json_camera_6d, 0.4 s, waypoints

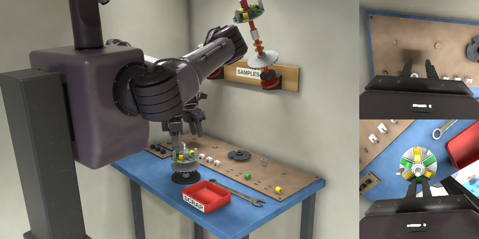R -14 108 1284, 5 95 31, 14 30 -94, 14. L 77 61 1563, 22 88 43, 62 21 -76, 34. Base. Camera 1472, -5 -95 -31
{"right": {"position": [-0.014, 0.108, 1.284], "rotation": [0.989, -0.093, 0.119, 0.141, 0.300, -0.944], "gripper": 0.014}, "left": {"position": [0.077, 0.061, 1.563], "rotation": [0.757, -0.429, 0.493, 0.616, 0.215, -0.758], "gripper": 0.034}, "base": [0.000, 0.000, 0.000]}

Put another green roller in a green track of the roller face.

{"right": {"position": [-0.014, 0.117, 1.287], "rotation": [0.988, -0.093, 0.121, 0.144, 0.300, -0.943], "gripper": 0.000}, "left": {"position": [0.078, 0.061, 1.563], "rotation": [0.757, -0.429, 0.493, 0.616, 0.215, -0.758], "gripper": 0.034}, "base": [0.000, 0.000, 0.000]}
